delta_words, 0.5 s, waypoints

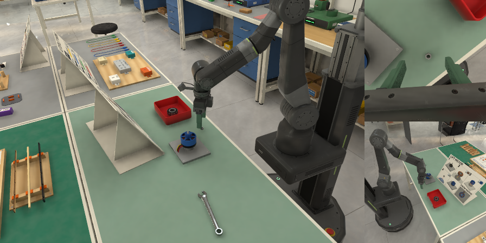R 35 697 1021, -4 100 1, 26 1 97, 73. Camera 749, -4 56 82, 100 7 0

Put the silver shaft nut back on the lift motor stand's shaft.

R right 1 down 22 away 5 cw 2 tipright 2
